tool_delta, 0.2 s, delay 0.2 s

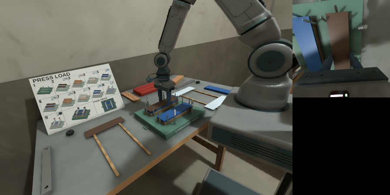R 68 337 667, 0 100 -1, -59 1 81, 54. Base. Camera 404, -4 42 91, 99 10 0

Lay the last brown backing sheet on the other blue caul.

R500500500500500500512 B500500500
